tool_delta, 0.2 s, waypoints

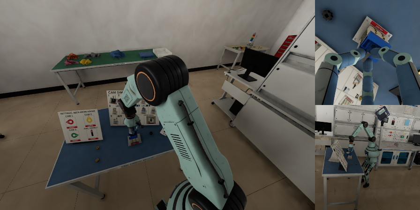R -161 619 420, 0 100 1, -93 0 -36, 10, tips 0 -13 147, 12 7 146, -10 6 146. Base. Camera 748, 0 68 74, 100 0 0

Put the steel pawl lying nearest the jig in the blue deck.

R500501503500500501490t500503499i499497499m499497500 B500500500
